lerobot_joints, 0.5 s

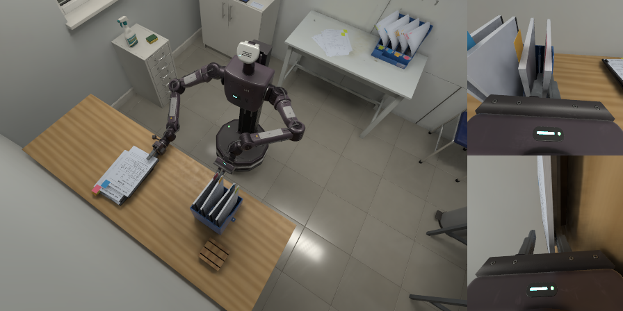R joints 49 53 -75 79 27 -24 -19, 743 -353 838, 99 -10 -8, -8 0 -100, 39. L joints 104 43 -99 95 -36 -36 -60, 730 135 1026, 92 -11 -38, -13 -99 -2, 9. Torso joints 594. Base. Camera 1116 398 2256, -41 -18 -89, -46 89 3
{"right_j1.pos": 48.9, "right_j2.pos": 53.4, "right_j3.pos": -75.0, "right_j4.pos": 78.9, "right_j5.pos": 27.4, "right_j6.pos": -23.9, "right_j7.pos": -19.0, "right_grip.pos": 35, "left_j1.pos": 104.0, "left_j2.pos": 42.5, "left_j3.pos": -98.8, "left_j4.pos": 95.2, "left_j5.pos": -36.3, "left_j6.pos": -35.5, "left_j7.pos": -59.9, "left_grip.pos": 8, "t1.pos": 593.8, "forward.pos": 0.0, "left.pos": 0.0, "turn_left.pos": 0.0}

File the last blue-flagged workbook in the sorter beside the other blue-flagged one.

{"right_j1.pos": 49.0, "right_j2.pos": 53.4, "right_j3.pos": -74.9, "right_j4.pos": 79.0, "right_j5.pos": 27.2, "right_j6.pos": -24.0, "right_j7.pos": -18.9, "right_grip.pos": 0, "left_j1.pos": 104.0, "left_j2.pos": 42.5, "left_j3.pos": -98.8, "left_j4.pos": 95.1, "left_j5.pos": -36.3, "left_j6.pos": -35.5, "left_j7.pos": -60.0, "left_grip.pos": 22, "t1.pos": 593.8, "forward.pos": 0.1, "left.pos": 0.0, "turn_left.pos": 0.0}
